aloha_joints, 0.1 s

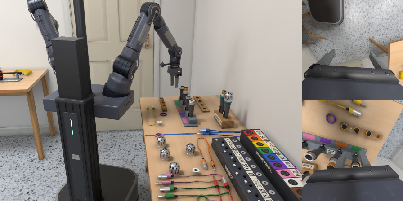R joints 3 23 -41 111 -1 37 10, 340 -436 154, -1 0 -100, 76 65 -1, 41. L joints 24 3 -5 105 -19 63 -22, 338 427 287, 0 0 -100, 0 100 0, 110. Torso joints 536. Base. Camera -1307 -731 734, 89 24 -38, 27 -96 0
[0.422, 0.057, -0.086, 1.829, -0.336, 1.106, -0.378, 1.00, 0.058, 0.408, -0.710, 1.943, -0.018, 0.653, 0.177, 0.38, 0.536, 0.000, 0.000, 0.000]

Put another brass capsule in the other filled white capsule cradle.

[0.422, 0.056, -0.087, 1.829, -0.336, 1.105, -0.379, 1.00, 0.008, 0.501, -0.671, 1.992, 0.021, 0.545, 0.255, 0.38, 0.536, 0.000, 0.000, 0.000]
